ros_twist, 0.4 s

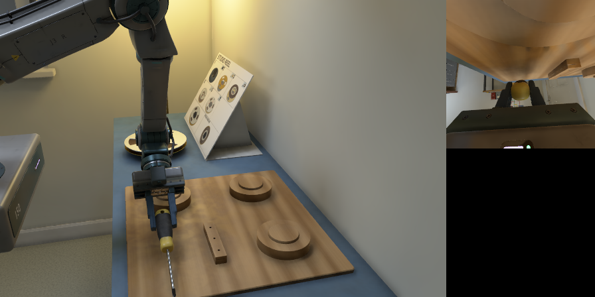R 429 -33 853, -1 -83 -55, 100 -2 1, 32. Base. Camera 378 -727 1320, 23 89 -40, 97 -25 0

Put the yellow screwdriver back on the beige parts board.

twist: {linear: {x: 0.001, y: 0.010, z: -0.053}, angular: {x: 0.00, y: 0.00, z: 0.00}}
gripper: {position: 0.025}
cmd_vel: {linear: {x: 0.000, y: 0.000}, angular: {z: 0.000}}
